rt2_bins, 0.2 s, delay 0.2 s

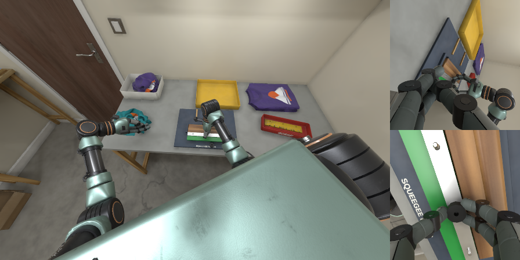R 460 -269 857, 0 0 -100, 75 -66 0, 16, tips 0 -17 145, 12 16 146, -12 16 146. L 573 36 1008, 18 -85 -50, 10 -49 87, 0, tips 0 -28 138, 12 -24 155, -12 -20 154. Base. Camera 117 -29 1554, 48 -23 -85, -42 -91 0

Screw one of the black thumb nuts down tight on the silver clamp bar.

0 128 128 128 127 127 42 254 128 128 128 128 128 128 128 128 128 128 128 128 128 128 128 255 128 129 130 128 128 128 128 128 128 128 128 128
